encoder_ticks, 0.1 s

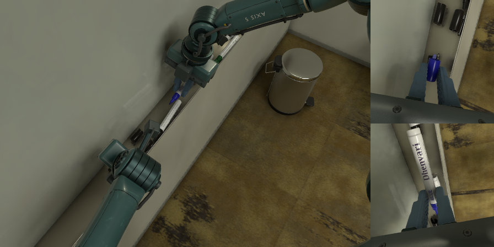R joints -57 140 27 85 -51 44 -73, 547 -319 66, 18 13 -97, -98 0 -18, 14. L joints 87 9 -100 85 -122 61 -6, 546 -76 58, 49 -24 -84, -86 0 -51, 16. Torso joints 334. Camera 257 147 765, 27 -47 -84, -84 -54 3
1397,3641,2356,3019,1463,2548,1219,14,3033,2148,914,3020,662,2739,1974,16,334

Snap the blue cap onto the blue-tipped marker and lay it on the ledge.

1411,3668,2348,3050,1447,2506,1268,7,3027,2109,883,3036,512,2745,2079,8,334
